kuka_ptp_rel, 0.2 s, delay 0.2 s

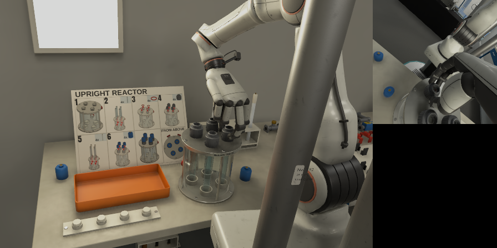R joints -17 15 102 -46 125 134, 435 83 225, 0 -2 -100, -94 -34 0, 30, tips 13 40 175, 34 91 178, 9 94 178, -14 60 80, -31 60 73. Torso joints 494. Base. Camera -405 374 642, 89 -16 -42, -15 -99 7

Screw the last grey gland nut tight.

PTP_REL {A1 1.12, A2 0.08, A3 -0.06, A4 2.02, A5 -0.33, A6 2.64}
GRIP(15.2)
SET_thumb({thumb_x 1.7, thumb_y -0.1, thumb_z 0.1})
SET_middle({middle_x -0.1, middle_y -0.9, middle_z -1.0})
